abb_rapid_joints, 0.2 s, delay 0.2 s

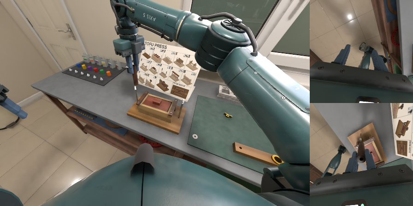R joints 104 -7 -85 44 -82 102 7, 538 52 255, -1 0 -100, 72 -70 -1, 21. L joints 139 91 -119 116 -81 108 52, 328 430 218, -1 -1 -100, 42 -91 0, 60. Torso joints 350. Base. Camera 109 -6 479, 69 -6 -72, -8 -100 0
T_ROB_R: MoveAbsJ [103.5,-7.2,-84.9,44.2,-82.4,102.1,7.1], vmax, fine, tool0;
T_ROB_R: g_MoveTo 21.0;
T_ROB_L: MoveAbsJ [139.2,90.7,-119.2,115.6,-81.0,108.4,51.7], vmax, fine, tool0;
T_ROB_L: g_MoveTo 59.6;
Set_torso [350.2];
Set_base [0.0,0.0,0.0];

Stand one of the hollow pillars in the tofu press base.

T_ROB_R: MoveAbsJ [103.1,-9.9,-85.2,40.3,-83.1,101.2,4.6], vmax, fine, tool0;
T_ROB_R: g_MoveTo 0.0;
Set_base [-0.1,-0.2,0.0];
